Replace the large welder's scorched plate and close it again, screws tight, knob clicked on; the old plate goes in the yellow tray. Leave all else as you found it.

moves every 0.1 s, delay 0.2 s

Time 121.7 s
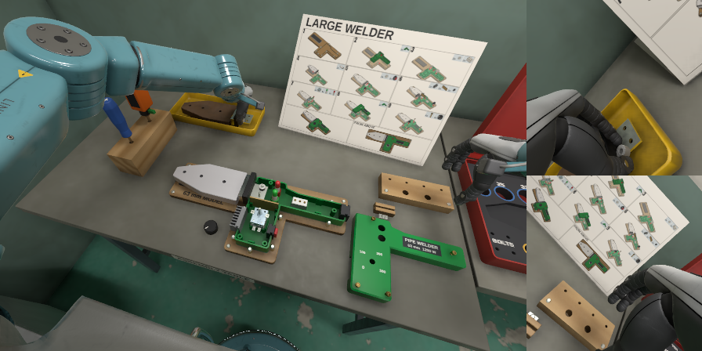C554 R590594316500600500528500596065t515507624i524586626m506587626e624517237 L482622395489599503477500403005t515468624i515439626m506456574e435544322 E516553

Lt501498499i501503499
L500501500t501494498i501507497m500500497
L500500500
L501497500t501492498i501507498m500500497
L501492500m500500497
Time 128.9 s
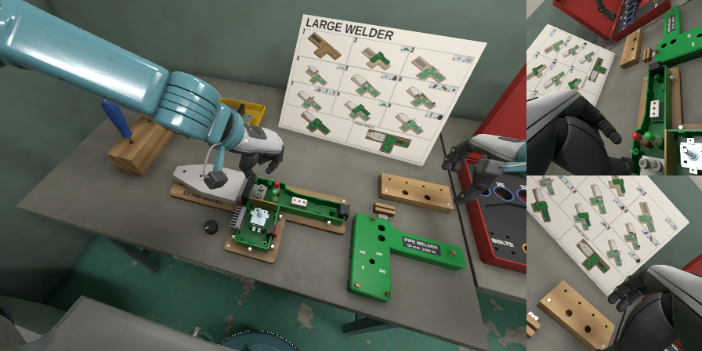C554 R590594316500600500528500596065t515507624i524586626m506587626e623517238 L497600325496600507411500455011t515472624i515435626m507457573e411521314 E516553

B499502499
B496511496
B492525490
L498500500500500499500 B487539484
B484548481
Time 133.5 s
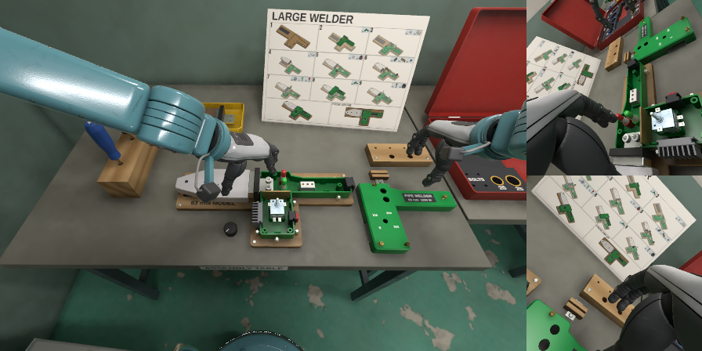C554 R586600327500600500507500600068t515506624i524588626m506588626e628524249 L499602322496600506415499447096t515510624i523401626m506396625e417522306 E506553

R521530494500497500500 L568503492499514499500e558512508
R509528496 L566505492498514499500e555521505
R502516500 L566506493498515499500
R500505500 L567507493499516498500e553532496
L566510493499518498500e549553492
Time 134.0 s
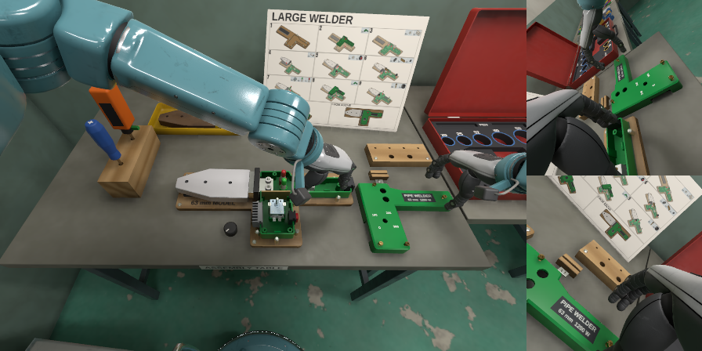C554 R599615323500600500502500600068t515505624i524588626m506588626e631531245 L535605317497600503405498469096t515510624i523401626m506396625e449528310 E506553

L560515494499518499500e547563485
L542522496499515499500e538556481
L523525498499510499500e524543482
L508517500500505499500
L502508501
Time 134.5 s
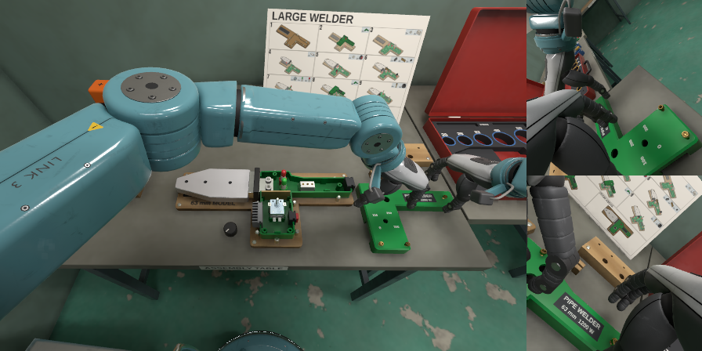C554 R598616324500600500502500600068t515505624i524588626m506588626e630531245 L565612313499600500400499499096t515510624i523401626m506396625e472556302 E506553

hold
hold
R500508500t500503500i500498500m500497500 L499507501500500500500t500495501i501498499m500503500
R500515501t500505500i500496500m500495500 L499514501t500492501i501500499m500505500
R500517501t500505500 L500517500i501499499m500505500
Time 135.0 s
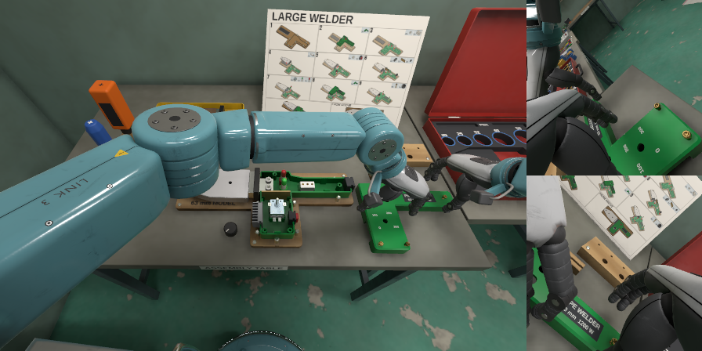C554 R598616324500600500502500600068t515505624i524588626m506588626e630531245 L566616313500600500400500502096t515510624i523401626m506396625e473558301 E506553

R500514500t500505500i500496500m500495500 L500515500t500495500m500505500
R500510499t500504500i500496500m500495500e498501506 L500510500t500496500i500496498m500505500e501511496
R500506500t500504500i500496500m500495500e498498505 L500506500t500496500i500496498m500505500e500511497
R500503500t500504500i500495500m500494500e499498503 Lt500496500i500492498m500505500
Rt500504500i500495500m500494500 Lt500496500m500505500
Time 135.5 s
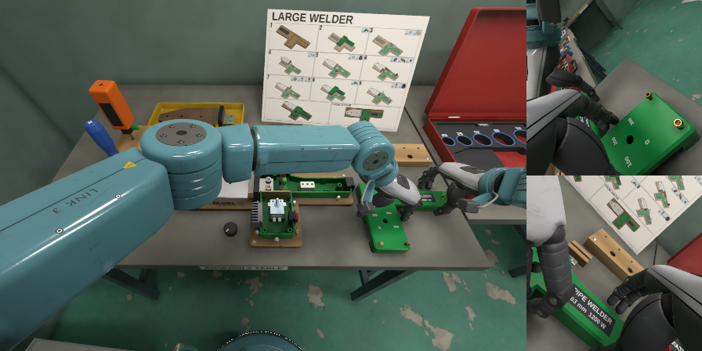C554 R598623324500600500502500600054t515512624i524582626m506581626e629533249 L566623313500600500400500502081t515500625i524405627m506404625e473564299 E506553

Rt500504500i500495500m500494500 Lt500496500i500493498m500505500
Rt500504500i500494500m500494500 Lt500496500m500505500
Rt500504500i500494500m500494500 Lt500494500i500502501
Rt500499500i500494500m500499499 Lt501476499i500512503m500512499
Rt500507499i499496499m500495498 Lt503459493i499521504m500520497
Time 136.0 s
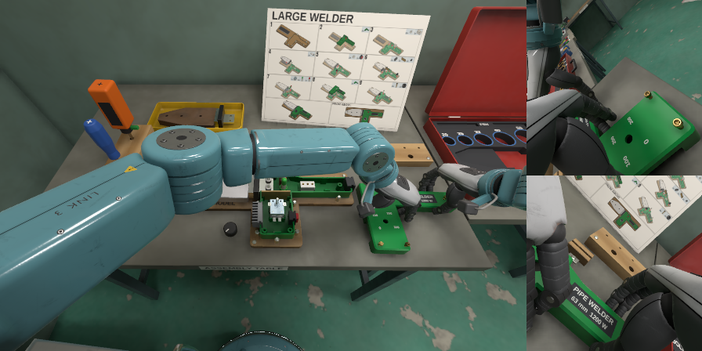C554 R598623324500600500502500600042t515517625i524574626m506573626e629532249 L566623313500600500400500502078t515496625i524397625m506410625e473564299 E506553

Rt502525494i498489497m500487495 L500500500t503455490i499521503m499523496
Rt504541486i498482494m499480492 Lt503456489i499517501m499527495
Rt505544483i498479493m499478491
Rt505544483i498477493m499477491
hold
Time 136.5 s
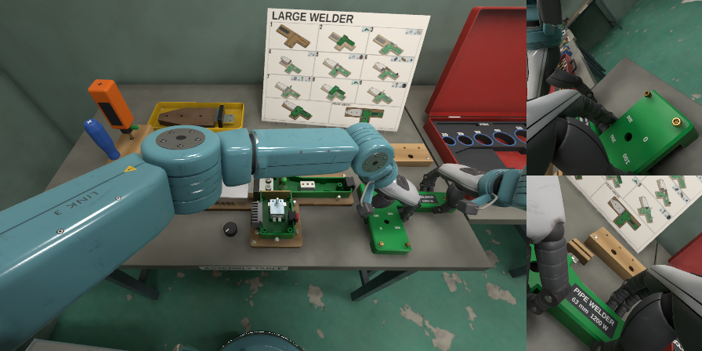C554 R598623324500600500502500600038t515519624i524572625m506572625e629532249 L566623313500600500400500502068t516491625i523408628m506409625e473564299 E506553

R500497500 L500498500
R500494500 L500495500
R500491500 L500491501
R500487500 L500487500
R500483499 L500482500
R500481499 L500481500
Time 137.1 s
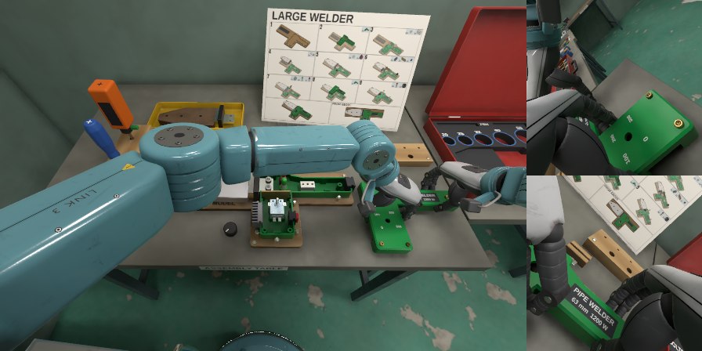C554 R598620324500600500502500600037t515519624i524572625m506572625e629530248 L566620313500600500400500502068t516491625i523408628m507409625e473562300 E506553

R500488500 L500487500
R500496500
hold
hold
R490484497 L491485497
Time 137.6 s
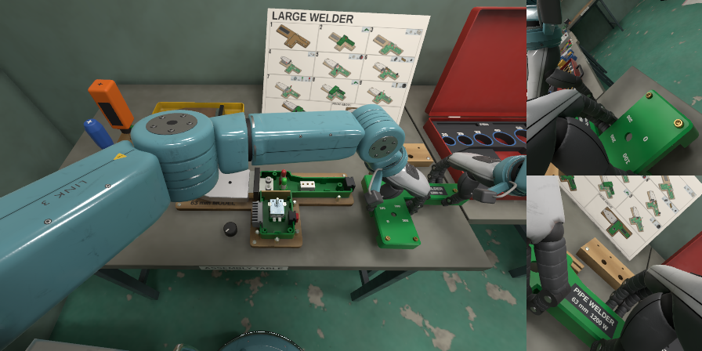C554 R599614323500600500502500600037t515519624i524572625m506572625e630528245 L566614313500600500400500502068t516491625i523408628m507409625e472559301 E506553

R478469495 L479470495
R464464496 L465463495e461479519
R454467498500499500500 L455466498500499500500e453479518
R447473501 L448473501t501456489e447484515
R443480504500499501500 L444479504499499501500e444490510
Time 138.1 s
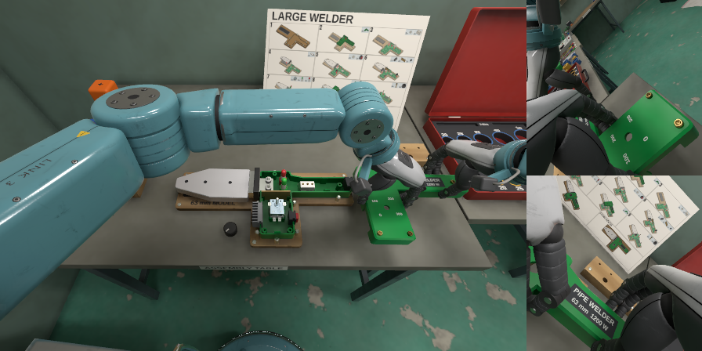C554 R585601322500600500502500600037t514519624i524572625m506572625e628521248 L552601312500600501400500501068t516491625i523408628m507409625e456552309 E506553

R441488507 L441486507499499501500e443494505
R441494510500499501500 L441493509e443497499
R441502512500498500500 L442502511e444501494
R443509514e461507547 L444509513499499500500
R452517515e467522541 L452517515
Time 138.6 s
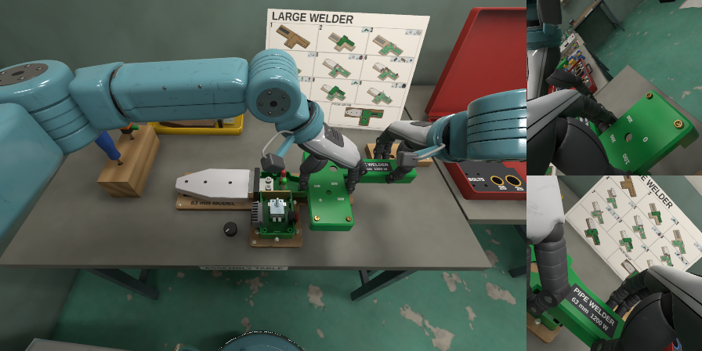C554 R554595327500600500500500600037t515519624i524572625m506572625e610511271 L521595315500600500400500500068t515491625i523408628m506409625e426550310 E506553

R463523515500499501500t506544482e479536531 L464522515
R480526509e492538519 L480525509
R494525503e499531509 L494525503
R500516500 L501516500
L501506500
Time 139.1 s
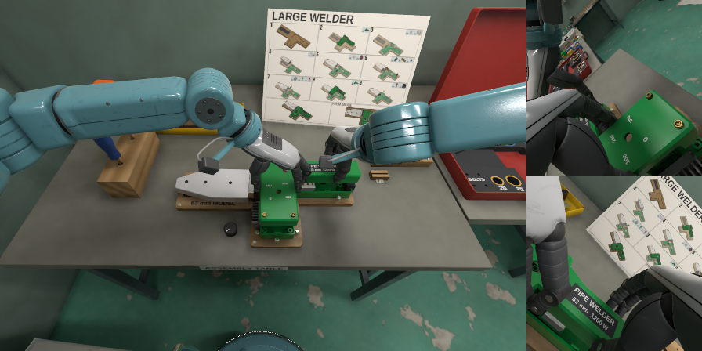C554 R537607332500600500499500600037t515520624i524572625m506572625e600526286 L505607321500600499400500499068t515491625i523409628m507409625e412556305 E506553

hold
hold
hold
hold
R502501500 L502501500
R502502500 L503502500
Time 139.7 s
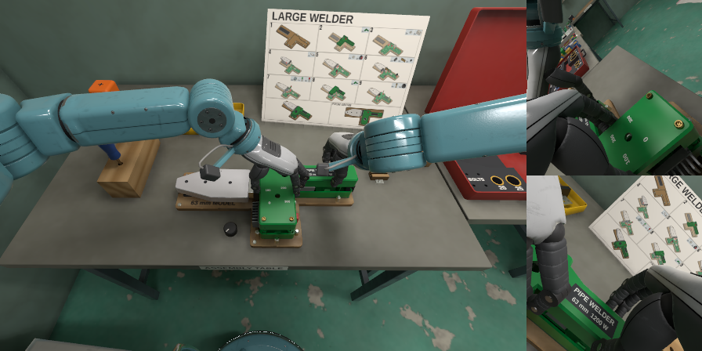C554 R537608332500600500499500600037t515520624i524572625m506572625e600528286 L505608320500600499400500499068t515491625i523409628m506409625e412556305 E506553

R502503500 L503502500
R502503501 L502502500
R501503500 L501503500500500500500
R501503500 L501503500
R501503500 L501502500i500515501
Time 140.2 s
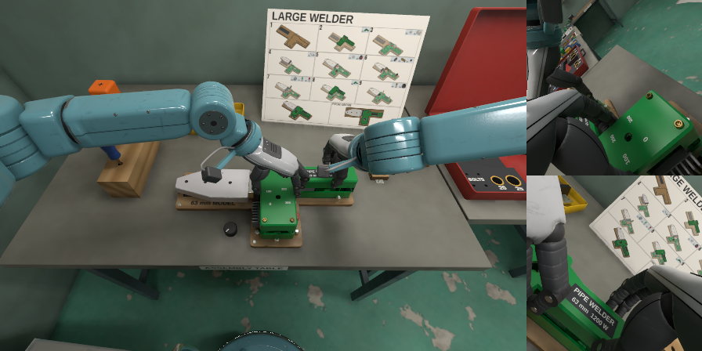C554 R538610332500600500499500600037t515520624i524572625m506572625e600528286 L505609320500600499400500499068t515491625i523409628m506409625e412557305 E506553

R500502500 L500502500
R500502500
Re503505499 L501501500
R501501500
R502501500 L502501499
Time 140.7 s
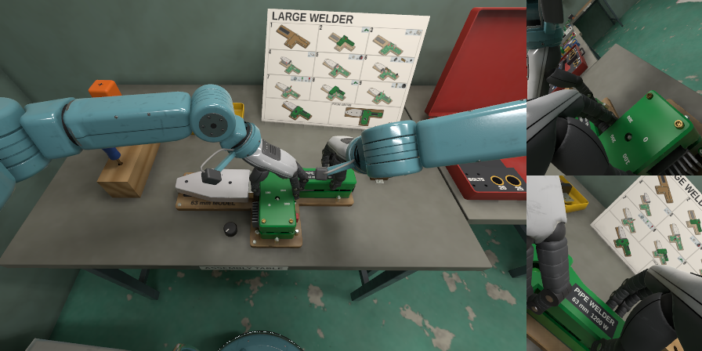C554 R537611332500600500499500600037t515520624i524572625m506572625e600530286 L505610320499600499400499499068t515491625i524409628m507409625e412557305 E506553

L503501499
R503501501 L503501500
L502500501
R501500501 L501500501500500500500
R500501500 L501501500
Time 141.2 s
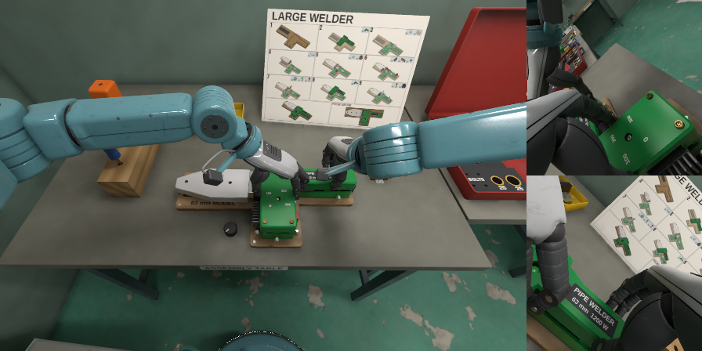C554 R538611332499600500499500600037t515520624i524572625m506572625e601530286 L506611321499600499400499499068t515491625i524409628m507409625e412558305 E506553

hold
R501501500
L501500500
hold
hold
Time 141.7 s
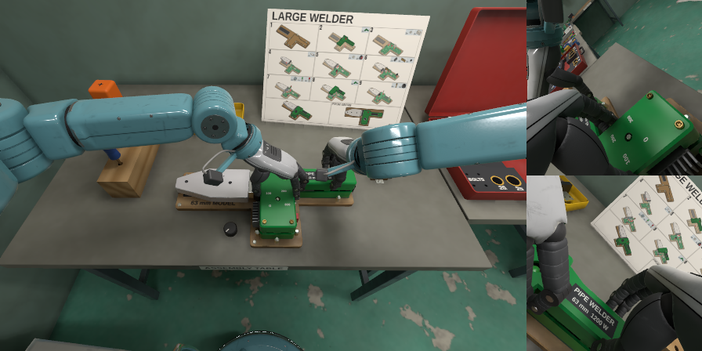C554 R538612332500600500499500600037t515520624i524572625m506572625e601531286 L505611321499600499400499499068t515491625i524409628m507409625e412558305 E506553

L501501499
R501502500 L501502499
Rt507544482 L501503500
R502502500 L501503500
R502502500
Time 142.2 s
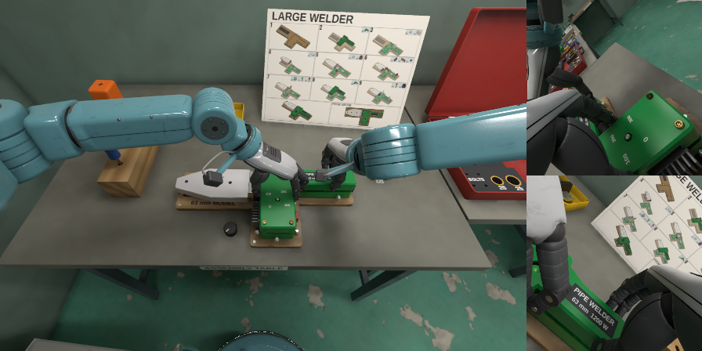C554 R537612332500600500499500600037t515520624i524572625m506572625e601531286 L505612321499600499400499499068t515491625i524409628m507409625e412558305 E506553

R502502500 L501502499
L501502500
Re499496500 L501503500
R502500500
hold
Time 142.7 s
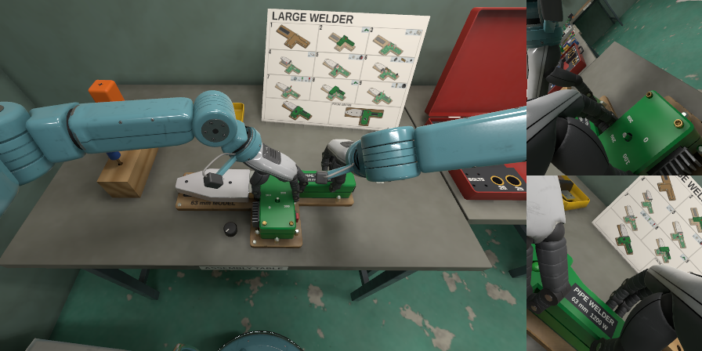C554 R538613332499600500499500600037t516519624i524572625m506572625e600531286 L505613321499600500400499499068t515491625i524409628m507409625e412559305 E506553

hold
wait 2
L500500501
hold
R502500501
hold
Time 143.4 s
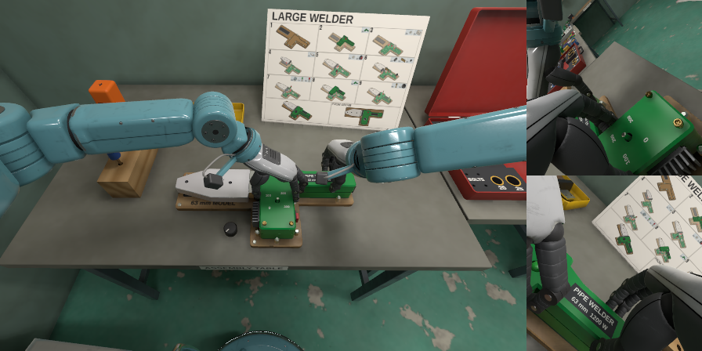C554 R538613332500600500499500600037t516519624i524572625m506572625e600531286 L505613321500600499400500499068t515491625i524409628m507409625e412559304 E506553

hold
hold
hold
R502499501500500501500
R502499501
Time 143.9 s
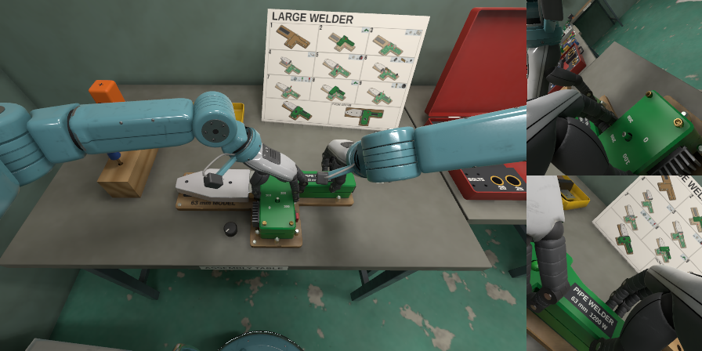C554 R538613332500600500499500600037t516519624i524572625m506571625e600531286 L505613321500600499400500499068t515491625i524408628m507409625e412559305 E506553

R502499501500500500500
hold
Rt504544482m499478492
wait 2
R501500501 Lt504457489m499528495
hold
R501500500 L501500499
hold
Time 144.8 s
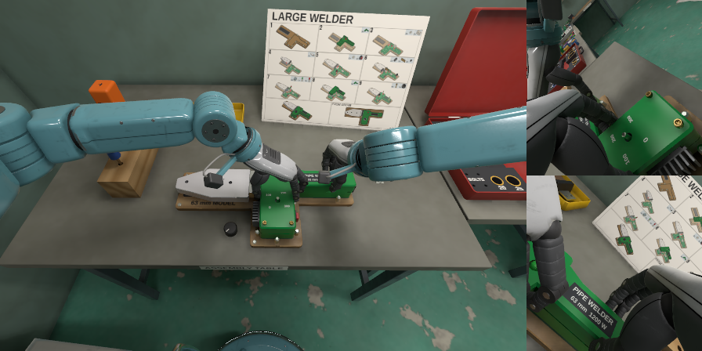C554 R538613332499600500498500600037t517519624i524572625m507571626e601531286 L505613321500600500400500499068t515491625i524408628m507409625e412559305 E506553

R502501501 L502500500
hold
R501499501
Rt503544482 L500500500
L500501500
hold
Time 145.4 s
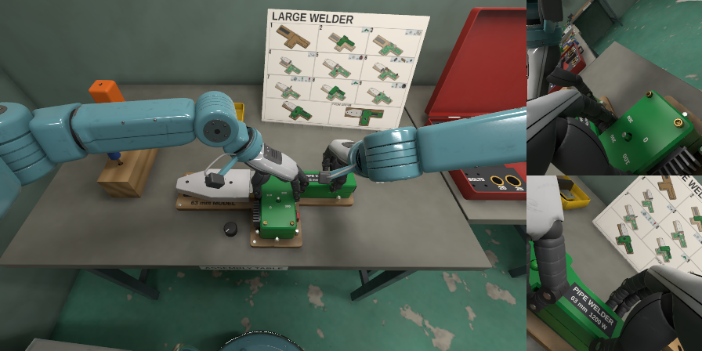C554 R538613332499600500498500600037t517519624i524572625m507571626e601531286 L506613321499600500400499499068t515491625i524409628m507409625e413559305 E506553

R501500501
hold
hold
L500501500
R500500500
hold
hold
hold
R500500500
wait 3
Rt502534489i498483495m499483494 Lt502466494i499511501m499521497
R501499501t500512498i499494499m500494499 Lt501488500i500504501m500507500
Rt500499500i500501500m500501500 Lt500501500i500499500m500499500
R502499501t500499500 Lt500501500i500499500m500499500
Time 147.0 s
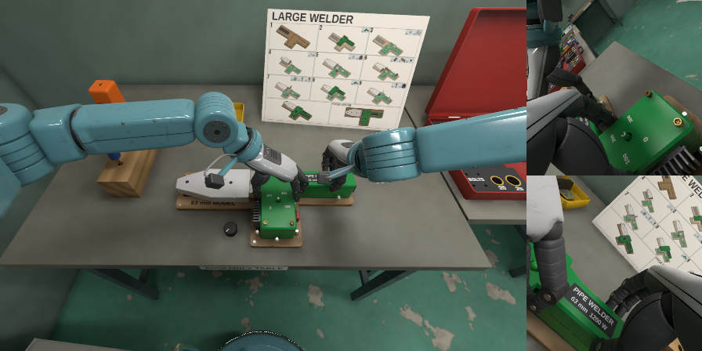C554 R538614332499600500498500600038t516518624i524572625m506572626e601531286 L506614321500600499400500499069t515492625i524408628m507408625e413559305 E506553

Rt500499500i500502500m500502500 L500501500t500501500i500499500m500499500
Rt500499500i500502500m500502500 Lt500501500i500498500m500498500
Rt499496499i500506500m500505500 Lt500505499i500497499m500495500
Rt499492499i500511500m500510499 Lt500514499i500492498m500489500
Rt499490499i500513500m500512499 Lt500515499i500492498
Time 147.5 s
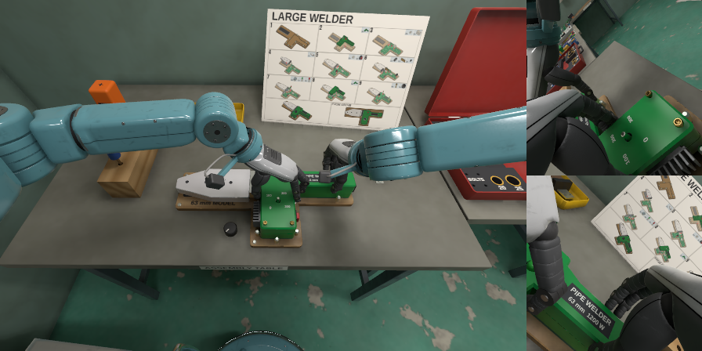C554 R539614332499600500498500600046t516514624i524576625m507575626e601531286 L506614321499600499400499499076t515495625i524405627m507405625e413559305 E506553

Rt499494500i500507500 Lt500509500i500493498m500495500
Rt500498501 Li500496499m500501500
hold
Lt500499500
Rt500501500 Li500499500
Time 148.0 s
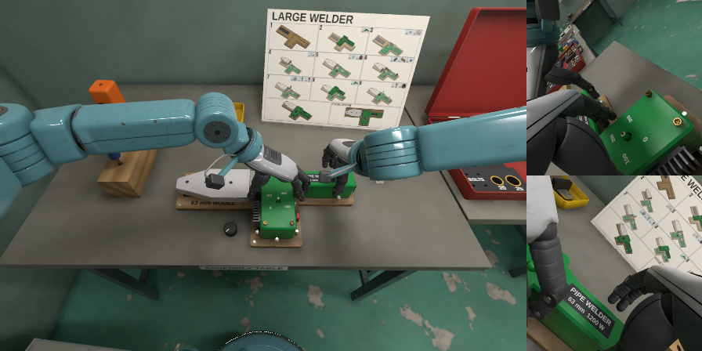C554 R539613332499600500498500600065t515506625i524586625m507587625e601531286 L506614321499600499400499499096t515509624i524395625m507398626e413559305 E506553

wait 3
Li500501500
Li500502501
R499500499 Li500502500
hold
hold
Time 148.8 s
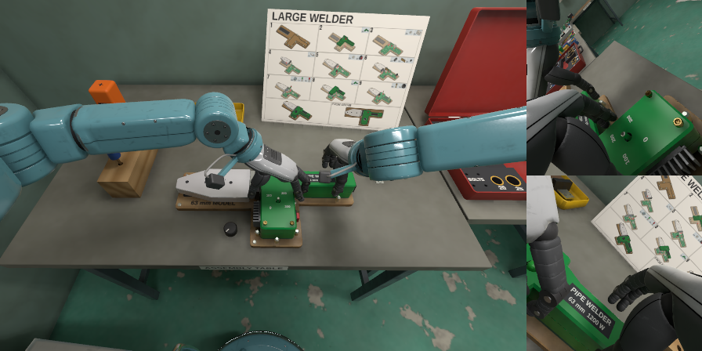C554 R539614332499600500498500600065t515507625i524586625m507587625e601531286 L506614321499600499400499499095t515508624i524399626m507398626e413559305 E506553

hold
R499486500 L500486500t500494500i500505500m500504500
R499471500500499500500 L500469500t500488500i500511500m500510499
R500463498504491504500 L498454500t500489500i500511500m500511500
R501464497509482509500 L495446502t500495500i500505500m500505500
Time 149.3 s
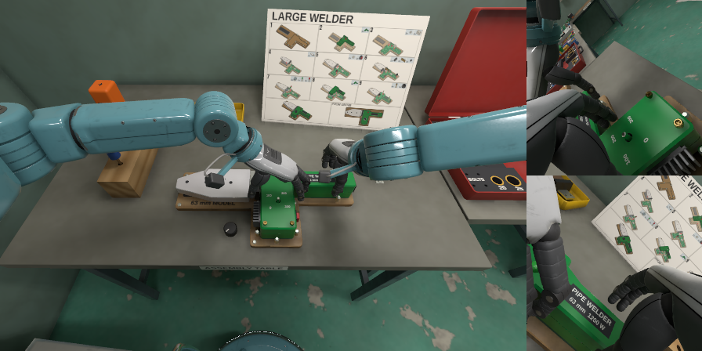C554 R538609332499600500498500600065t515507625i524586625m507587625e602527285 L506610321499600499400499499088t515504624i524402625m507400626e412556305 E506553

R502470495513476512500e536494465 L489440506t500498500e491468501
R502477494515473513500e534497463 L480438509t500499500i500501500m500503500
R502484494515472514500e530506465 L468442514500501500500
R502489494514472515500 L458451519
R502493493514472515500 L450462524500501500500i500501500
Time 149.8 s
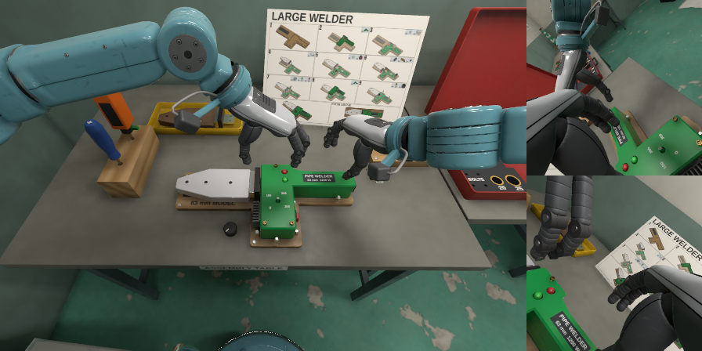C554 R538593331478596516463476590065t515507625i524586625m507587625e618524267 L499579324500600500400500499071t515496624i524410625m507409625e406541304 E506553

R502496493515471514500 L444473527
R502498493515471514500e506523494 L439483528500501500500
R501499493514471514500e498511506 L437491529
R500498494515472515500e488502521 L436497530499501501500
R500499494514472514500e481499530 L437501530500501501500
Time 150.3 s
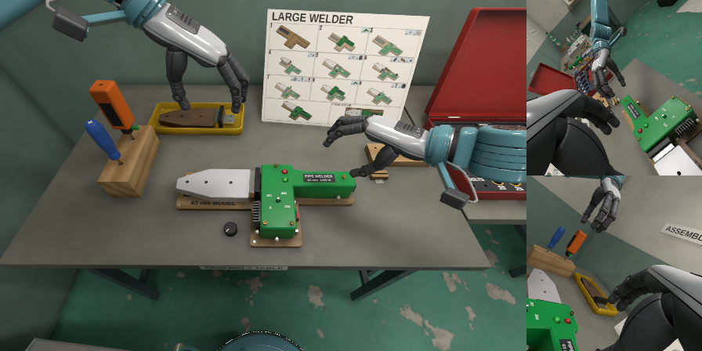C554 R538590327444581519435443550065t515507625i524586625m507587625e624536261 L470563337501600500400501501070t515496624i524411625m507411625e393538296 E506553

R501500494513476512500e478497531 L437505530500501501500
R500500494510480510500e478497528 L436507530500501501500
R499499496505489506500e485497518 L437509529
R499500499501496502500e494499507 L440509529
L449508524
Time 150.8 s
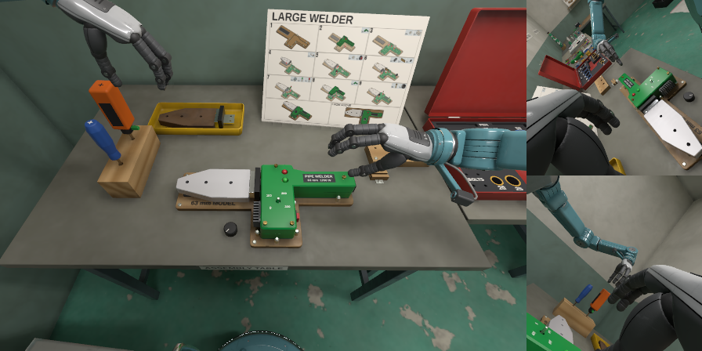C554 R538589324422563507438422506065t515507625i524586625m507587625e615535274 L435564353501600500400501503070t515496624i524411625m507411625e390538294 E506553

R500500499 L459506520
L475504512
L491502505
hold
hold
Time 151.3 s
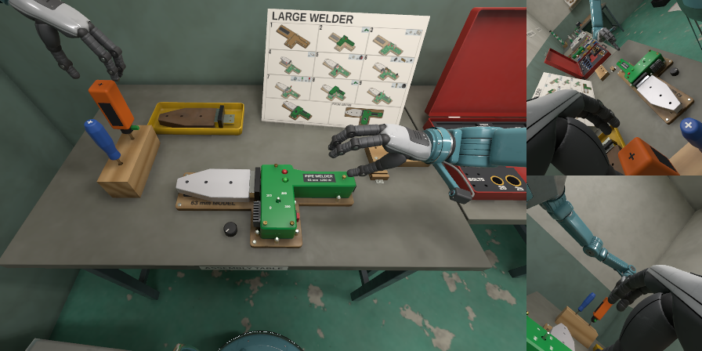C554 R537589323422562506438422505065t515507625i524586625m507587625e614534274 L413567363501600500400501503070t515496624i524411625m507411625e399534300 E506553

hold
L500500500500501500500
Rt502501500i500502500
Rt525515500i500515498m500507501 L500500500500500500500
Rt549539490i501531492m499521501
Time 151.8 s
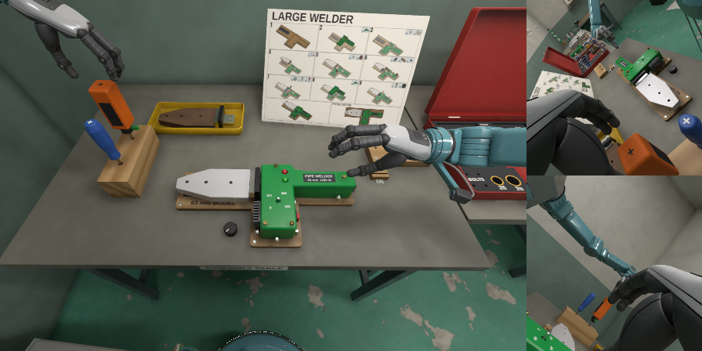C554 R537589323422562506438422505065t515507625i524586625m507587625e614534274 L413567363500600500400500504070t515496624i524411625m507411625e399534301 E506553

Rt552561472i502546478m499545493
Rt526573456i502536479m498552482
Rt492563458i501521485m498538481
Rt482538473i500509492m499516488
Rt490514490i500505495
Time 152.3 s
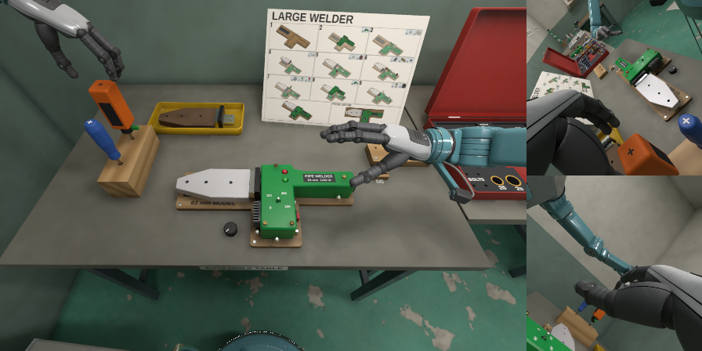C554 R537589323422562506438422505045t575577592i526635605m505639615e614534274 L413567363500600500400500504070t515496624i524411625m507411625e399534300 E506553

Rt495501502i501497503m500484511
Rt494491512i502489510m500435517
Rt486484517i502476518m501400485
Rt478482514i502479514m501416444
Rt480486508m501459441
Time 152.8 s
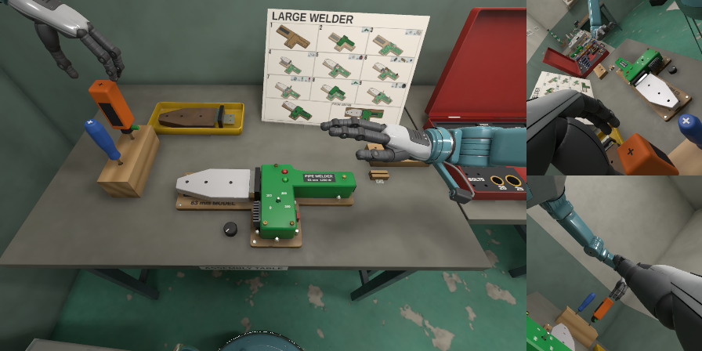C554 R537589323422562506438422505007t555597583i528633608m504604626e615534274 L413567363500600500400500504070t515496624i524411625m507411625e399534300 E506553

Rt487493502i500491504
Rt495496500i500494503m500500491
Rt499497502
Rt500497501i500498501 L500504500t500495500i500505500m500504500
L500515499t500494500m500505500
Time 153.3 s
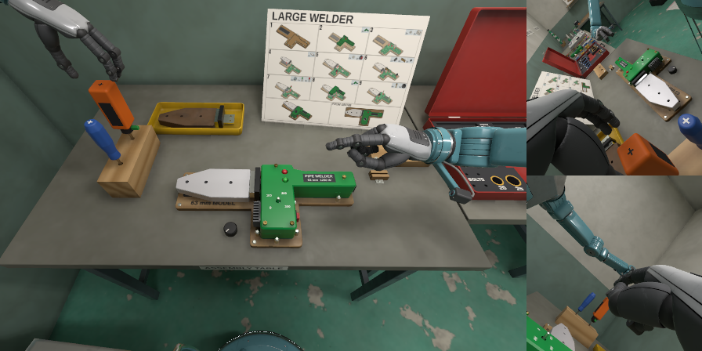C554 R537589323422562506438422505000t532580593i529611621m505540565e615534274 L413567363500600500400500504070t515496624i524411625m507411625e399534300 E506553

L500526498i500505500m500505500
L499534499500499500500t500495500i500505500m500505500
L500536500t500495500i500505500m500505500
L500534500i500505500m500505500e495513496
L500527500t500496500i500505500m500505500
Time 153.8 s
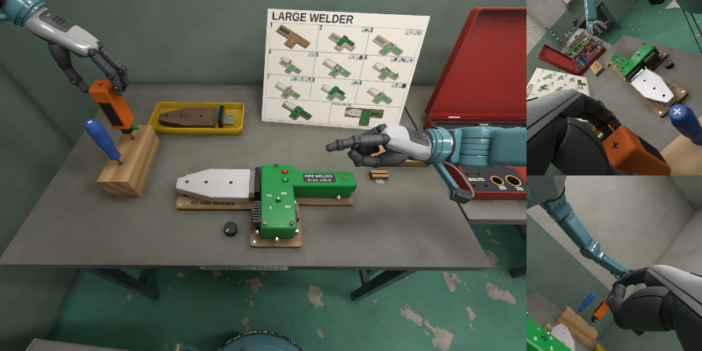C554 R537589323422562506438422505000t533578595i529610621m506540565e615534274 L413579362500600500400500503056t516489624i524419625m507418625e395542298 E506553

L500518500t500496500i500505500m500505500
L500511500t500496500i500505500m500505500
Lt500496500i500505500m500505500
L500501500t500496500i500505500m500505500
Lt500502500i500499500m500505500
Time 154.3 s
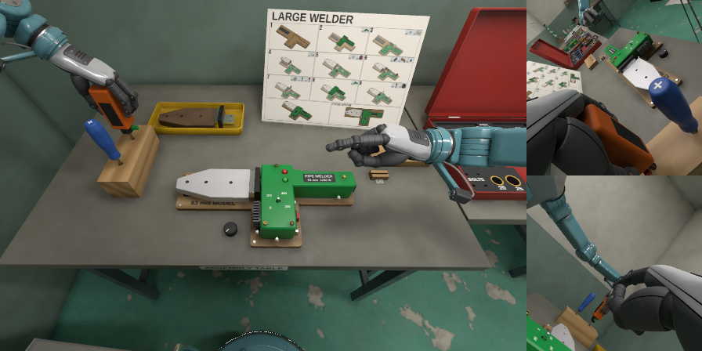C554 R537589323422562506438422505000t533578595i529610621m506540565e614534274 L413590362500600500400500503042t516483624i524426625m507425625e395545298 E506553

Lt500488498i499506499m500506498
Lt502471492i498514496m499513495
Lt504457484i498522494m499520492
Li498522493m499520491
Lt504457483i498523493m499522491
hold
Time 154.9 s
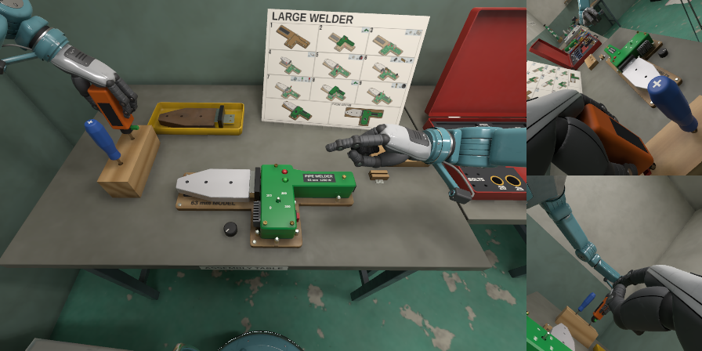C554 R537589323422562506438422505000t533578595i529610621m506540565e614534275 L413590362500600500400500503036t515479624i524429625m507428625e395545298 E506553

L500493500
L500477500
L500458500
L501443499500499500500
L505446497500495500500
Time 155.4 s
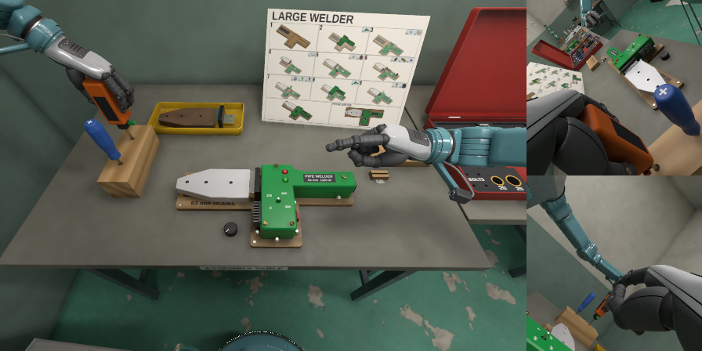C554 R537589323422562506438422505000t533578595i529610621m506540565e615534274 L413581362500600500400500503035t515479624i524429625m507429625e395541298 E506553

L515466491500490500500
L523485485500486500500e470503476
L526493483500484500500
L530494480500483499500
L541495474501481499500t506457482
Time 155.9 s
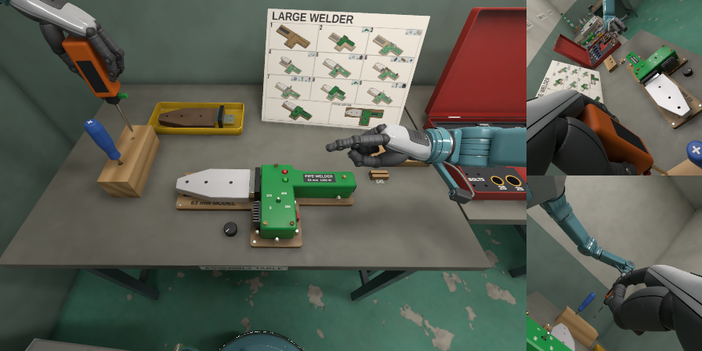C554 R537589323422562506438422505000t533578595i529610621m506540565e615534274 L422565357499600500401499483035t515479624i524429625m507428625e386537290 E506553

L551497468501479499500
L557499464500478498500
L559500462500477498500e494494492
L560500462500478499500e503490503
L560500461500480499500
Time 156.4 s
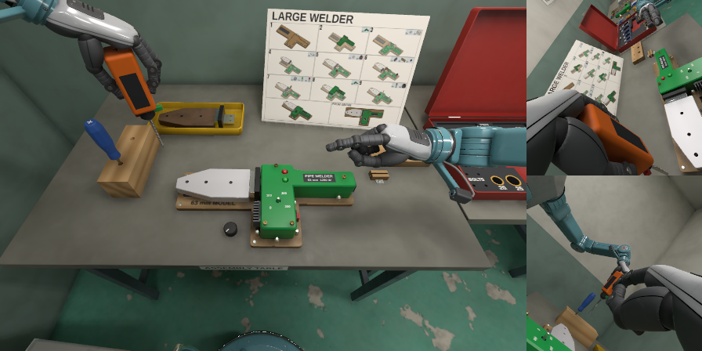C554 R537589323422562506438422505000t533578595i529610621m506540565e615534274 L448564340500600501415500447035t515479624i524429625m507429625e378537281 E506553

L561500462500481498500
R497500500 L560501462500481498500
R479500501 L559499463500482499500e546481538
R459500502e483497518 L558499463499484499500e558479538
R450500502e475494523 L550499468499487499500e559480531
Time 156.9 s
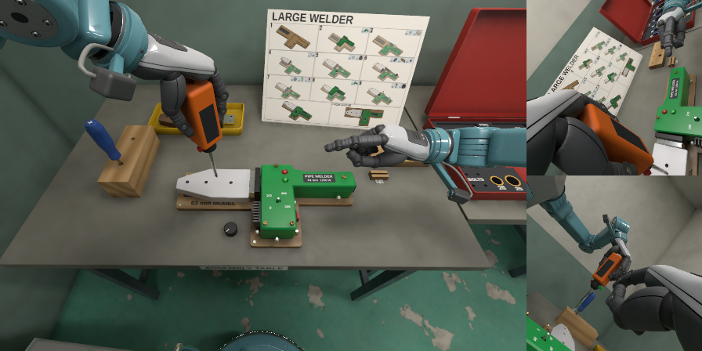C554 R534589324422562506438422505000t533578595i529610621m506540565e613535276 L481564320500600502439502421035t515479624i524429625m507429625e393531296 E506553

R452500501e474495521 L540498475500490499500e552482522
R470500500e484498513 L523498485
L507499494499498499500
L500499500
hold
